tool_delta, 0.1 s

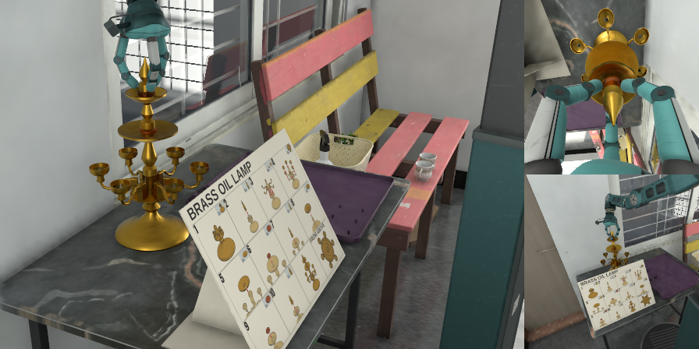R -223 369 1311, -1 100 0, -47 -1 88, 32, tips 0 -24 152, 21 12 153, -21 12 152. Base. Camera 718, 1 40 92, 100 -3 0

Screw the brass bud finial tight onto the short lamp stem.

R500500500500500501479t500508497i489493495m510494496 B500500500
